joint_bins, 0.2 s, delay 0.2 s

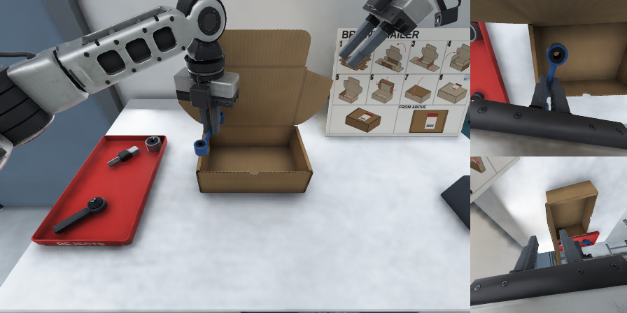R joints 110 32 -105 41 -46 95 -78, 582 -241 1060, 0 50 -87, -100 0 0, 38. L joints 86 17 -74 80 83 -104 46, 489 53 940, 0 1 -100, -27 -96 0, 9. Torso joints 347. Base. Head 0 45. Camera 121 0 1222, 70 0 -71, 0 -100 0

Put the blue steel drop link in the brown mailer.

128 127 128 127 128 128 128 89 117 116 121 115 117 140 122 0 128 128 128 128 128 128
